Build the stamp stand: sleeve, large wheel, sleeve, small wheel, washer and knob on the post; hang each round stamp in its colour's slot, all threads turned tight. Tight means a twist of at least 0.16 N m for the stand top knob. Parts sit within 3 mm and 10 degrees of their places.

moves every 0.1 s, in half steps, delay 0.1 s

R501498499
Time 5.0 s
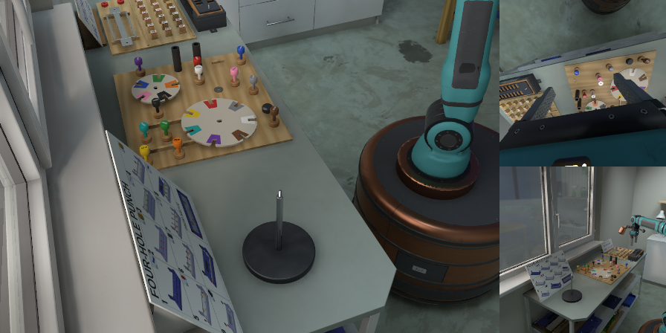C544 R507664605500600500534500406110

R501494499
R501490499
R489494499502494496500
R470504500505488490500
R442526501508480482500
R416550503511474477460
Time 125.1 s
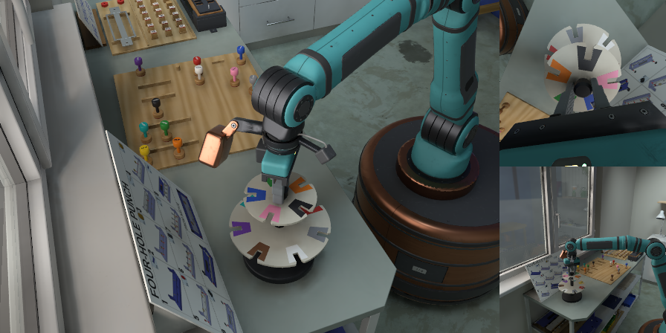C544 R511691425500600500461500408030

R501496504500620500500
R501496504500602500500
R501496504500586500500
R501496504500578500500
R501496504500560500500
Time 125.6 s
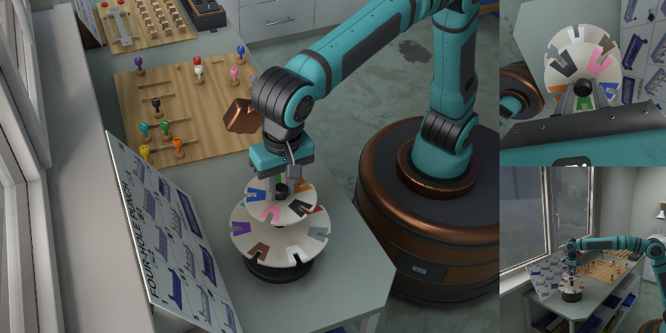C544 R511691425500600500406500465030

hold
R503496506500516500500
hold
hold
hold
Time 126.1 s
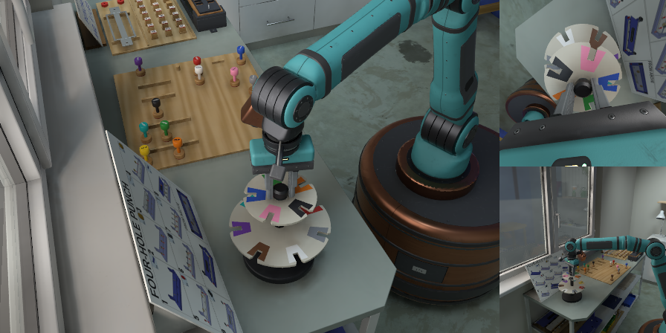C544 R511691425500600500400500490030

R501496501500500500500
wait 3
R501496504500500500513
hold
hold
R501498501
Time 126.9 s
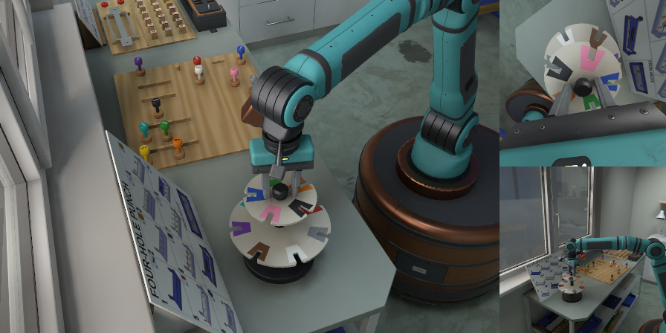C544 R511691425500600500400500490043

R501498501
R501492501
R503482503
R501464504
R501450510
R501452537501498501500
R502466571503494500493
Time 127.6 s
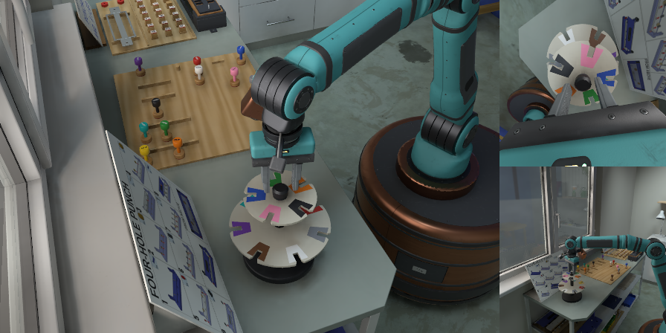C544 R511686425500600500400500490043

R504488615506490500500
R505506649510486502500
R507520669513482502500
R508528679514480504500
R508536679515478502500
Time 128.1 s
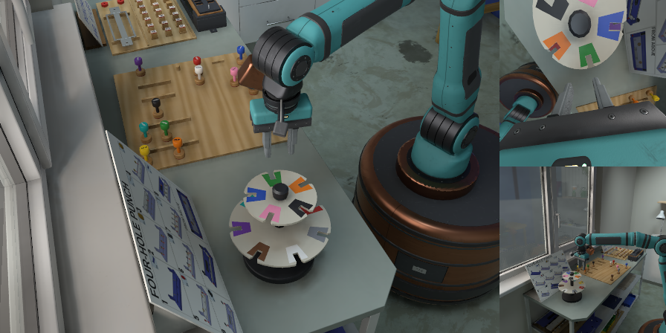C544 R511686451499600505402500481036

R506540680515478502500
R506542680517478504500
R506544680515478505500
R506546680515478505500
R505550679514478506500
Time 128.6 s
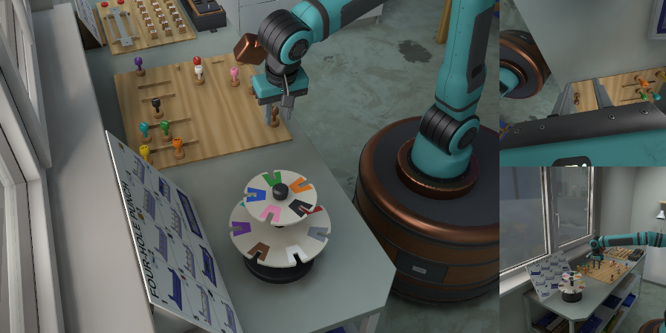C544 R511695488495599515406500466036

R504554674514478506500
R504558672514478506500
R504562660514482506500
R504564642511486506500
R505564601
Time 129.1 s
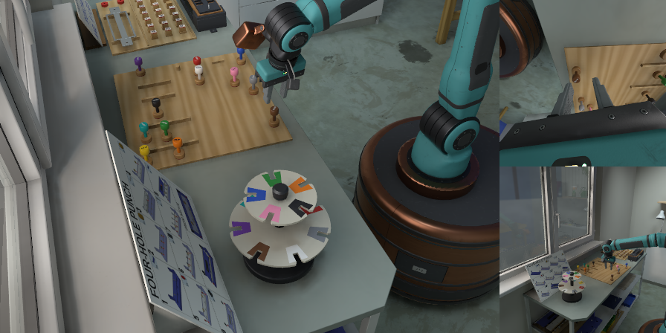C544 R512707523488597522412500452036

R502558562
R501544528
R501526513501498501500
R501510504
hold
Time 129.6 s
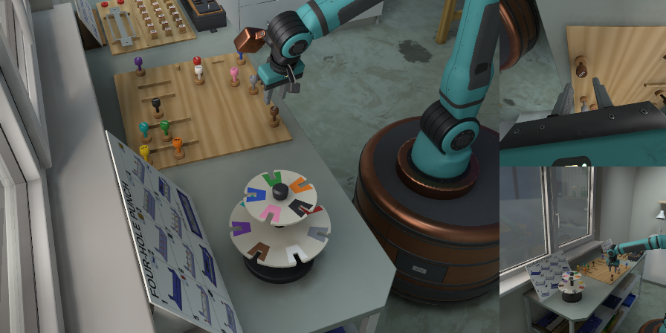C544 R512717534486596524413500450036

R501500499
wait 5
R501498499
hold
hold
R503498500
hold
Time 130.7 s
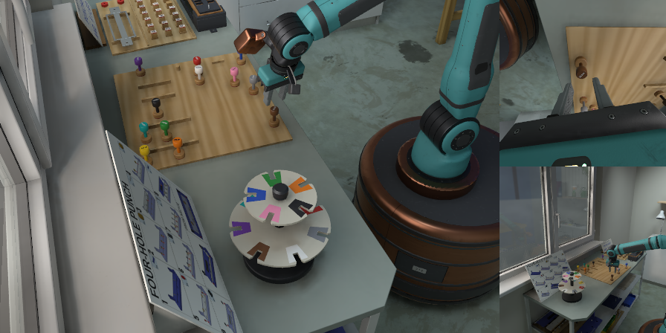C544 R512717534486596524414500450036

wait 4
R501502499
R501508499
R503522497
R503536500
R503540500
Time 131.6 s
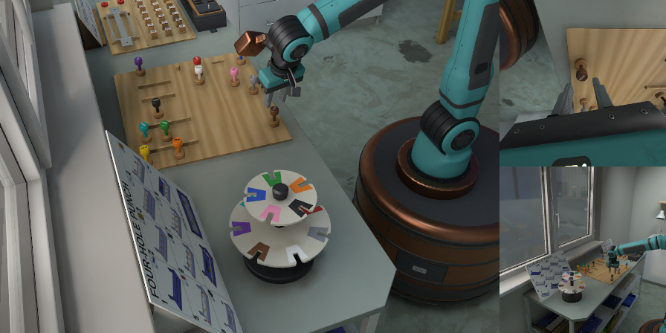C544 R512720534486596524414500450036

R501536499
R503524500
R503514500500500500463
hold
hold
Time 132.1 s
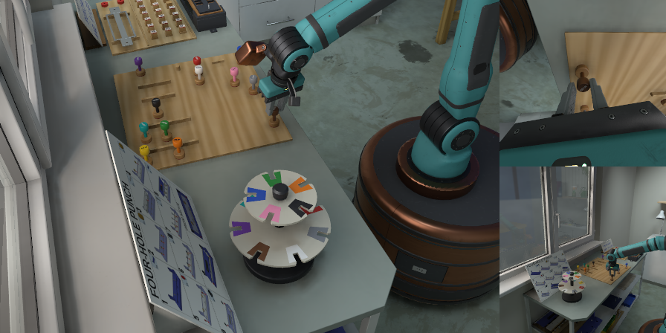C544 R512726534486596524414500450022

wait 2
R500494500
R499484499
R491464487500502500500
R480444466
R461426436500506500500
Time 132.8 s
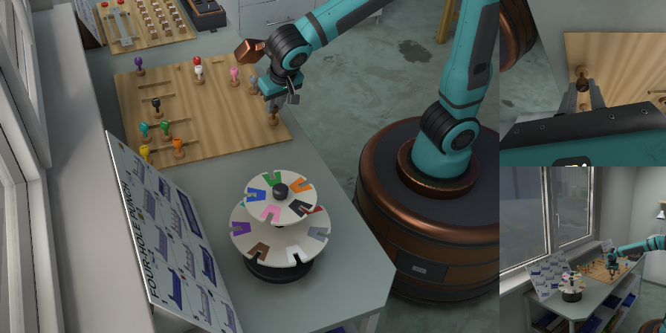C544 R511723532486596524413500450022

R445416407500508500500
R435416381500512500500
R432420368500514500500
R432426356500516500500
R435432351500518500500
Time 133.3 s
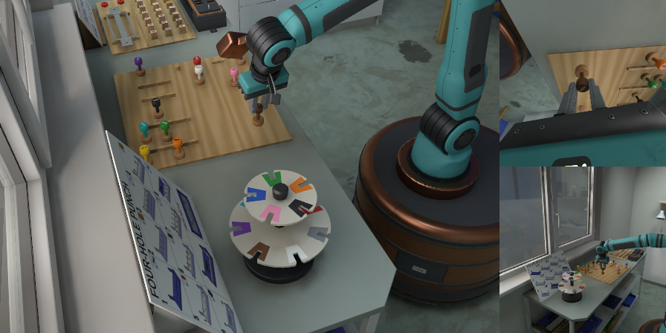C544 R499706511488596525410500457022

R440442344499520501500
R445450340499520501500
R450458337497520500500
R453464335499520499500
R459472332499520499500
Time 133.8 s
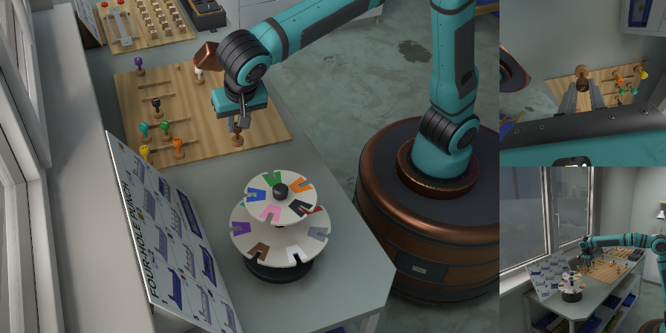C544 R487695478491596527405500470022

R465480330500520500500
R474490327500520500500
R481498326499520501500
R489508327499520501500
R498518327497520500500
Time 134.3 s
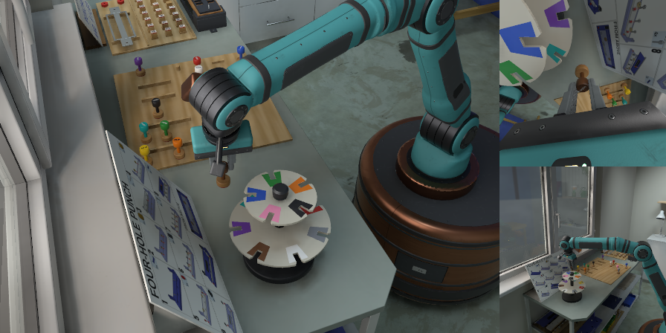C544 R481692442495596528401500484022

R510532329499520499500
R523544334499518499500
R540556351500514500500
R555564375500512500500
R558558415
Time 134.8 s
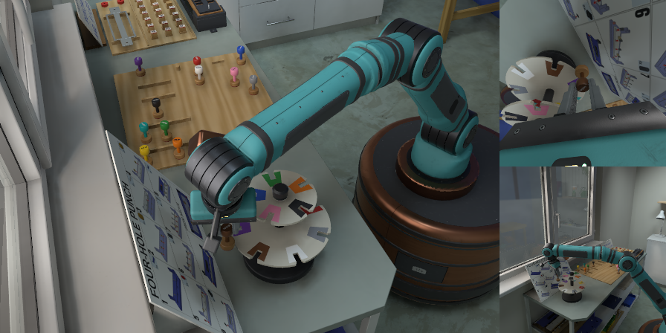C544 R485701407499596528400500497022

R553550455497506500500
R538530482
R524514497
R511506501
hold
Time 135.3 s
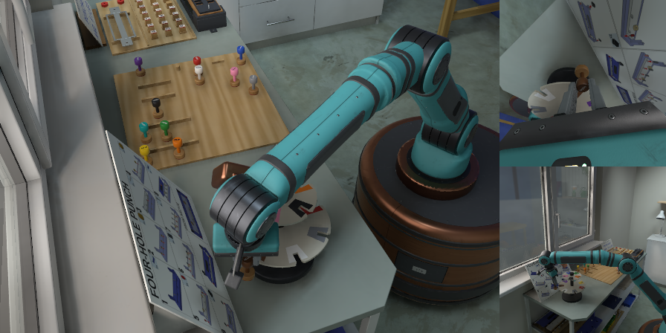C544 R494709399500596527400500500022

hold
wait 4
R501494504
hold
hold
hold
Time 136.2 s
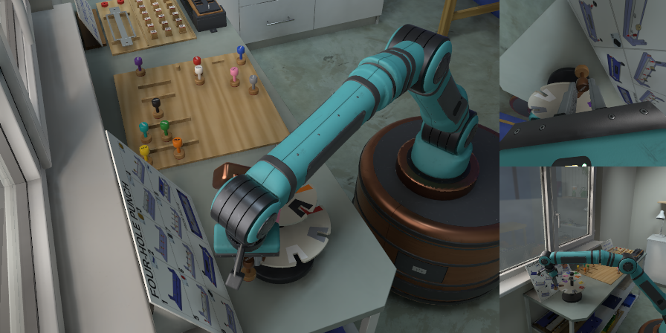C544 R494709399500596527400500500022

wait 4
R504498507
R508498512
R516500526
R522502537
R526502544
R526502541
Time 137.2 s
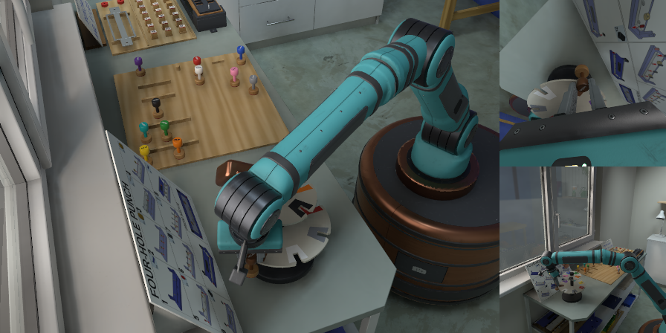C544 R496710402500596527400500500022

R517502528
R511502515
hold
R503500503
hold
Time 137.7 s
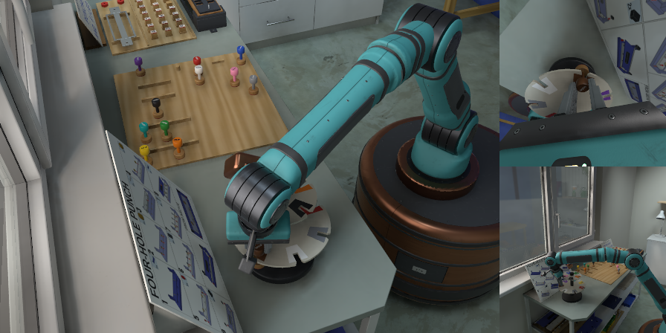C544 R499711407500596527400500500022

hold
hold
R501496501500500500515
hold
hold
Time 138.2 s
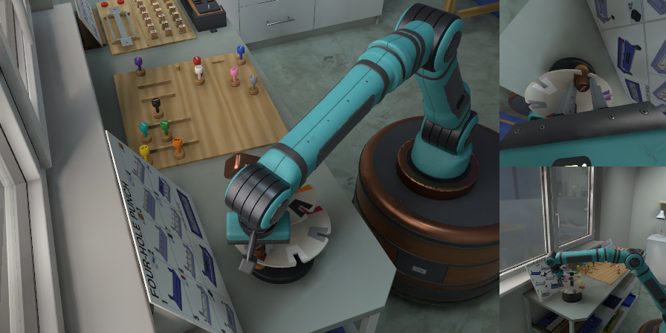C544 R499711407500596527400500500036

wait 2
R501490501
R501482499
R498460489
R493436480
R482408474
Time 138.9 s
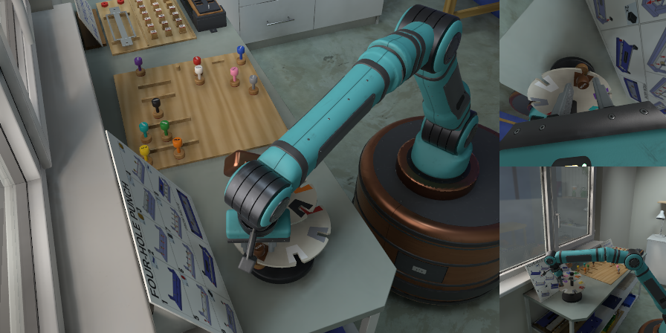C544 R499708406500596528400500500037

R471390480500498500500
R460388512
R453396553500496500500
R451420604501494499500
R453440636500492500500
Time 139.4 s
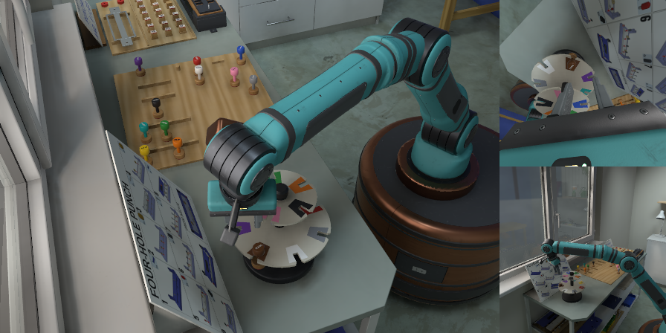C544 R492687407500596528400500498037

R455464659501492501500
R459480666501492501500
R464494670503492500500
R467502670503490500500
R468508671503490500500
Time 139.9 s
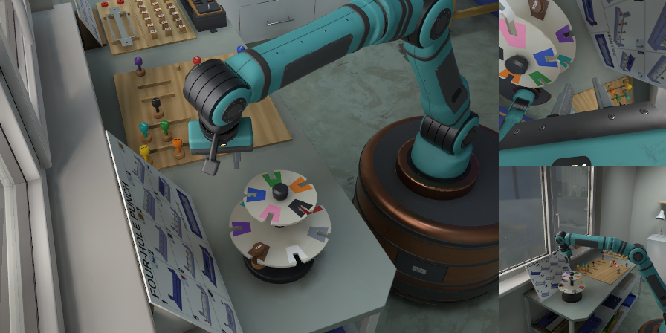C544 R482682440498596528400501492037

R470512670501490501500
R471516671501490501500
R473518670501490501500
R473520670503490503500
R473522670504490502500
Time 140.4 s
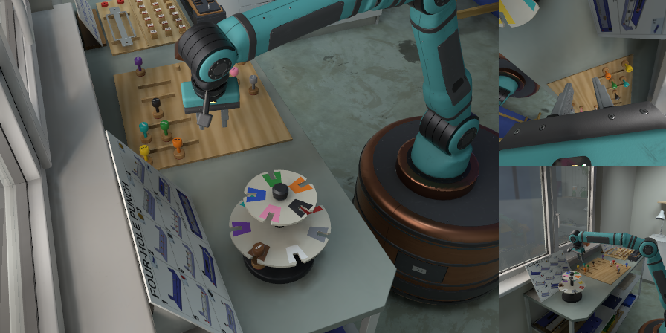C544 R475685475496596529401500485037

R473524670503490500500
R476528670503490500500
R476528670501490501500
R477530669501490501500
R476530667503490503500
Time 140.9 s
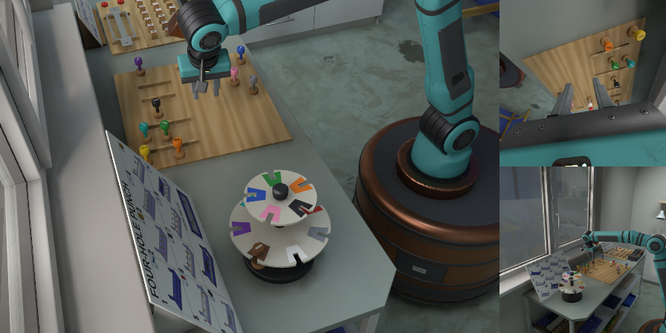C544 R469692510494595530402500478037

R476534667504492502500
R476536667504492502500
R476536667503490500500
R477538666501490501500
R476540664501492501500
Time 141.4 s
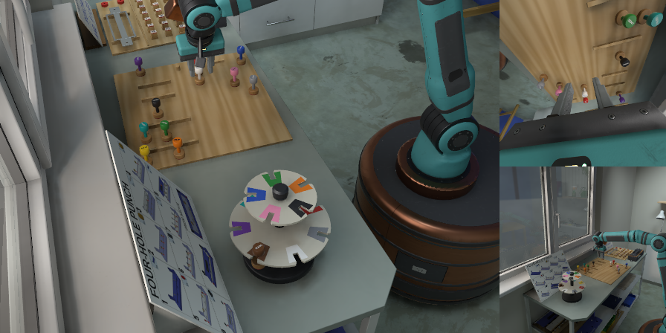C544 R464699545491595530404500471037

R477544663501494501500
R478546660
R481548643503496500500
R485548621
R489546580
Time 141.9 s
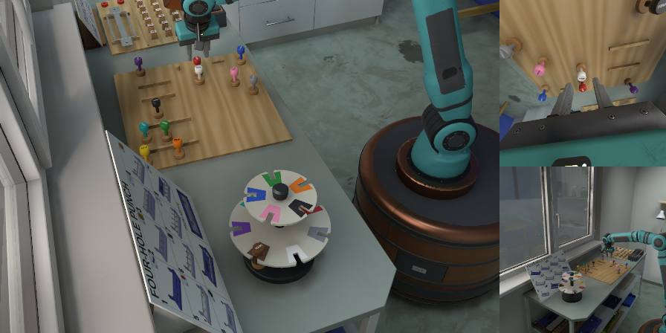C544 R458709577490595530406501467037

R493542546
R498532518501500501500
R501520507
hold
R501500499
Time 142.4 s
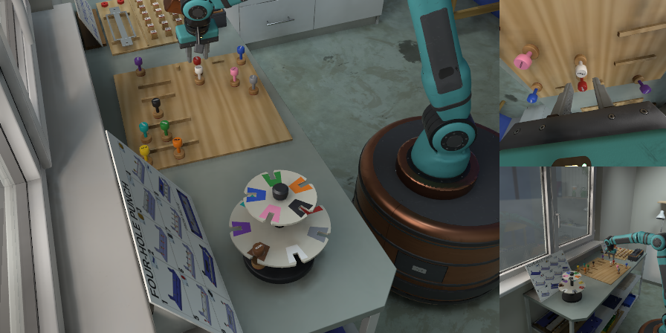C544 R457717586490595531406500467037

hold
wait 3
R503496494
hold
hold
hold
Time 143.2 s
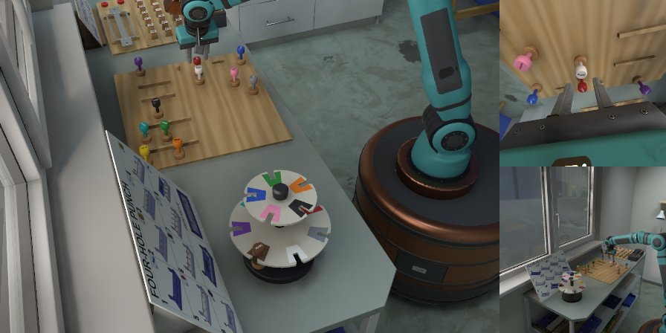C544 R457717585489595531406500467037

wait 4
R503500497
R503506497
R504522499
R503536500
R503542500
R504536499
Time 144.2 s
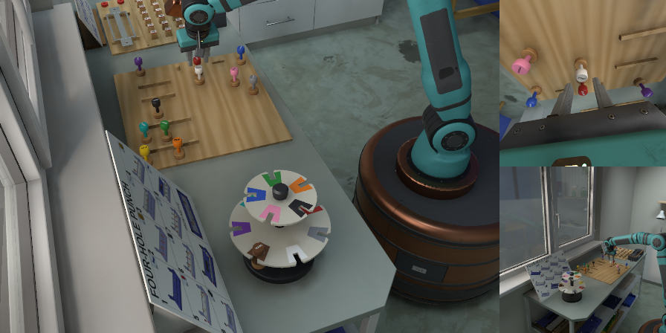C544 R457720585489595531406500467037

R503522497
R503512497500498500463
hold
hold
hold
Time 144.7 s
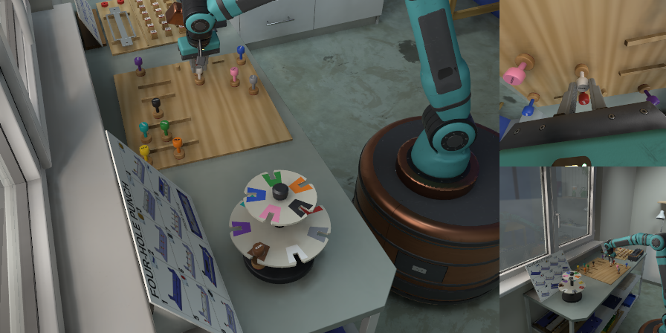C544 R457726585489595531406500466022

hold
R503494500
R504486499
R516472488
R534458472
R562448444
R588444418
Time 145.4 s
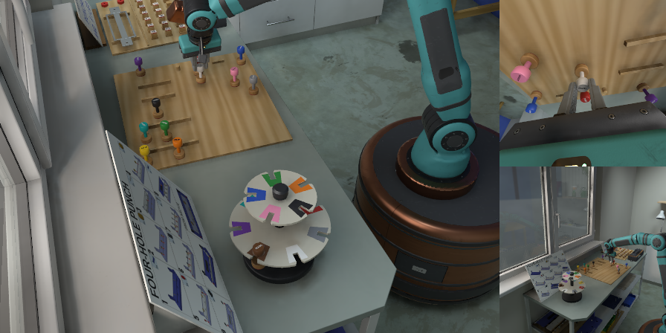C544 R459722583489595531406500466022

R606442396
R615446383
R616450374
R613454368
R610456366
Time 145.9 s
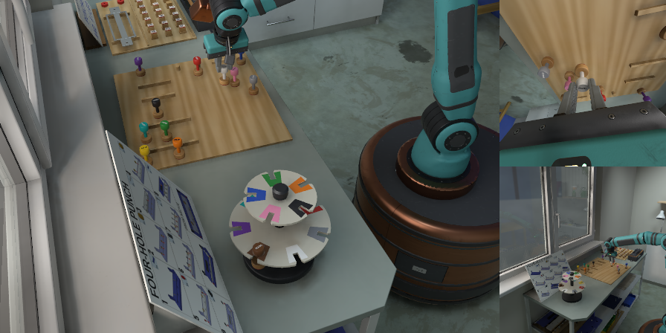C544 R480712563489594531406500466022

R609460361
R604462358
R600464354
R594466351
R591470348
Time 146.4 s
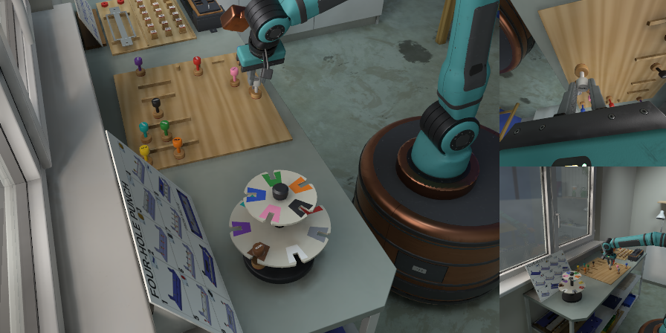C544 R502703534489594531406500466022

R586470344
R582472343
R576476340
R574478337
R568480334
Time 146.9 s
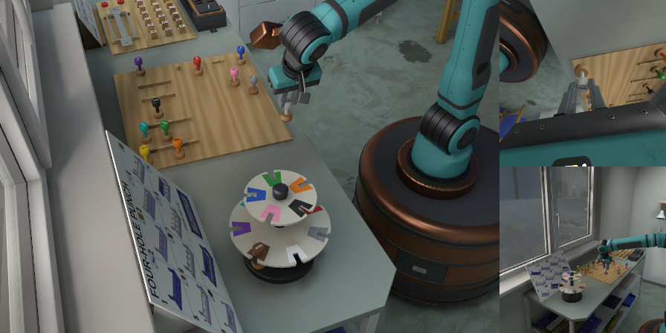C544 R520698503489594531406500466022

R561482332
R554484330
R550488328
R543490327
R536494325
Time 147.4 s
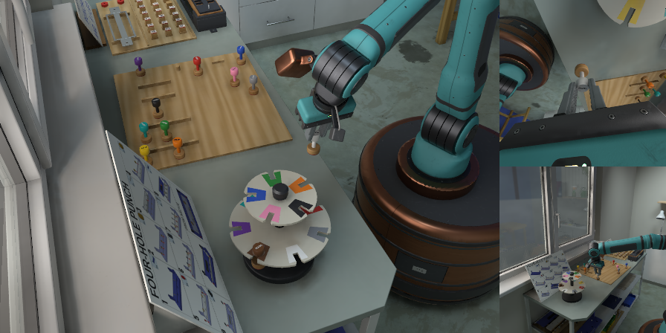C544 R533694468489594531406500466022

R526498323
R518504322
R506510322
R494516323
R478524326
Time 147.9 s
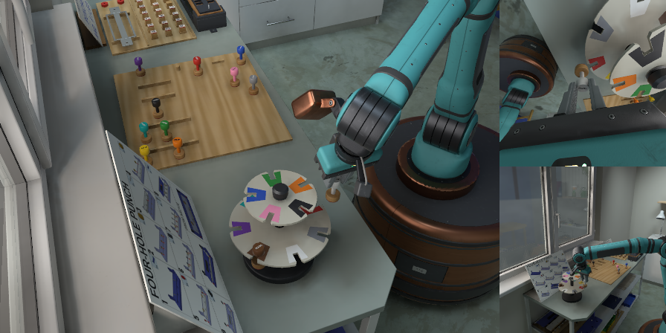C544 R539694432489594531406500466022

R460534334
R441548360
R425558390
R424558437
R435548473
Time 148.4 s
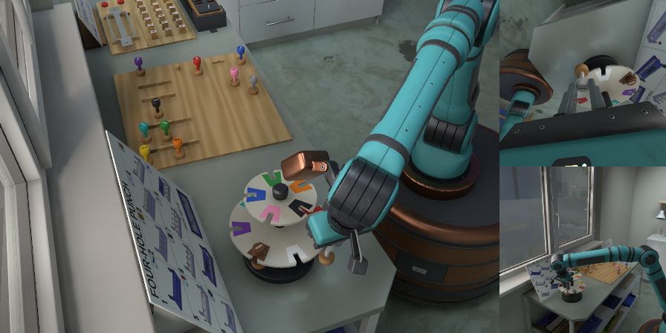C544 R530702399490594531406501466022

R456530496
R476516503
hold
hold
hold
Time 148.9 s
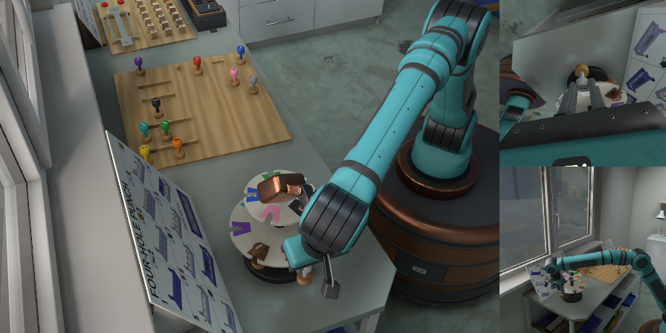C544 R521709396489595531406500466022

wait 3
R501496504
R500496506
hold
hold
R501498504
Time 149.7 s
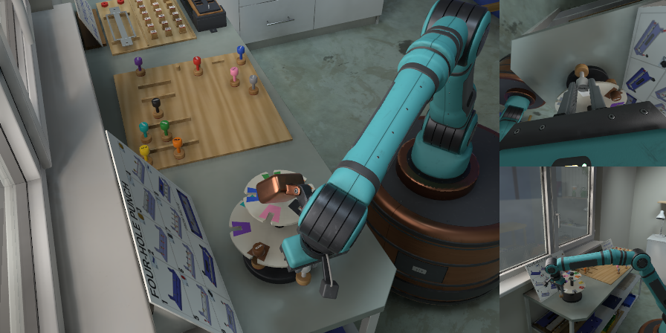C544 R521709396489595531406500466022

hold
hold
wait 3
R500496506
R498498513
R493500528
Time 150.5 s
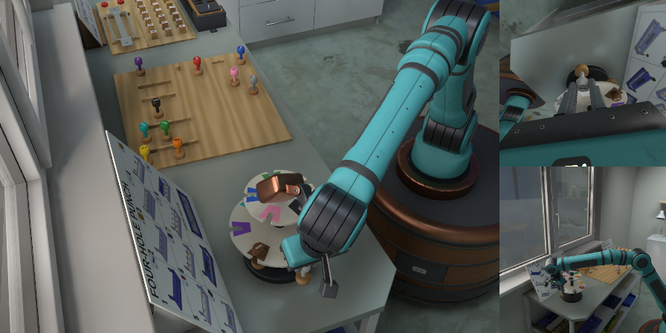C544 R521710397489595531406500466022

R487502542
R486502547
R486502545
R493502531501500501500
R496504517
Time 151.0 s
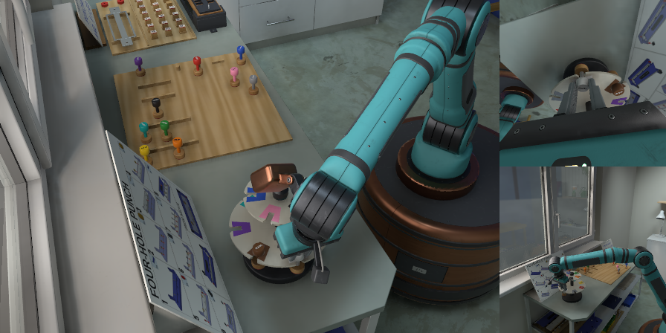C544 R518711404490595531406500466022

hold
hold
hold
R500496503500500500515
hold
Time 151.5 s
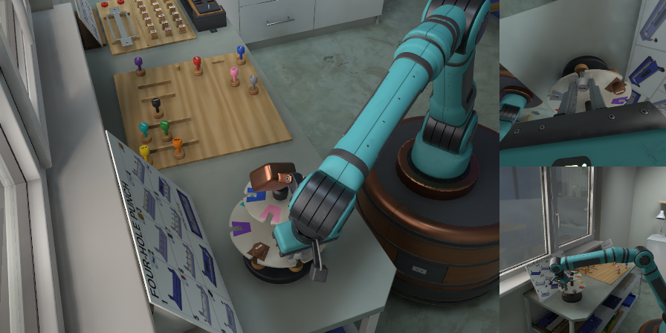C544 R518711405489594531406500466022

hold
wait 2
R503490500
R504480496
R509458486
R511432479
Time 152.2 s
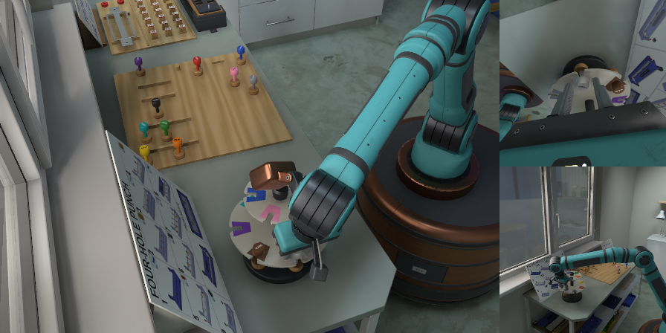C544 R518710405489594531406500466037

R513406491
R512388516
R507384564
R500388608
R493406644
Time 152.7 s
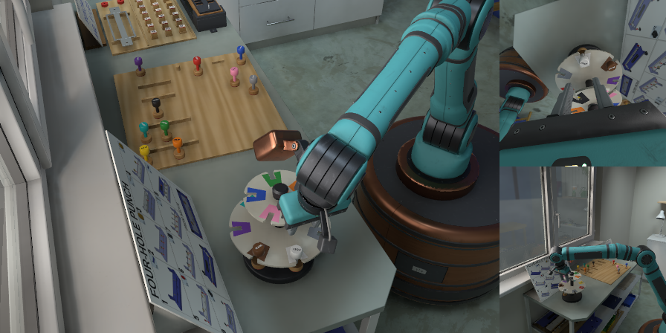C544 R520690408489594531406500466037

R487424662
R484444671
R482456675
R481470679
R481478682501498501500
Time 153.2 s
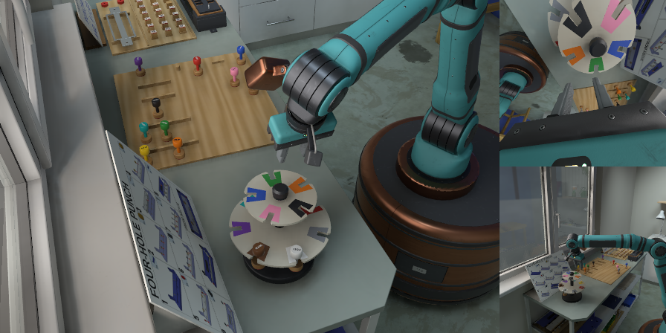C544 R516677441489595531406500466037

R481488682
R481494682
R481502682
R479510680500500500500
R479518680
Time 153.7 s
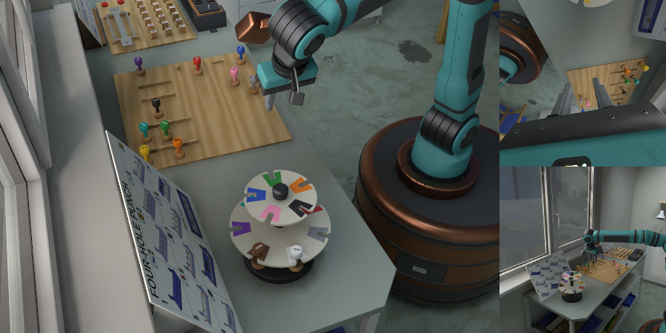C544 R511676479489594531406500465037

R478524679
R478530679
R478534679501498501500
R478542676
R480548675
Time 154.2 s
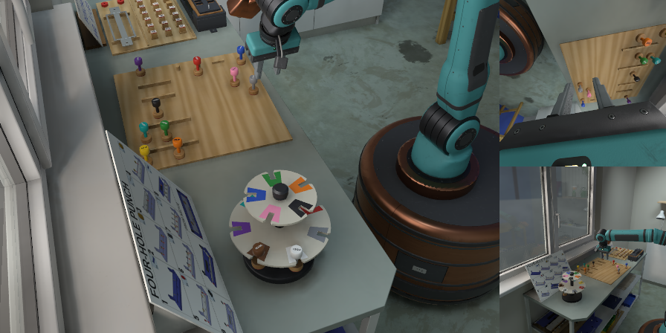C544 R506682516489595530406500465037

R478558670
R479564667
R479574665
R479584659
R481596643
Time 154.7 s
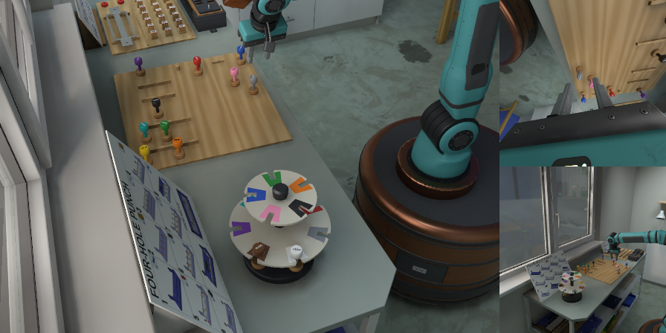C544 R501695551489595530407500465037

R484602622
R490596584
R495582548
R499554520
R500530506
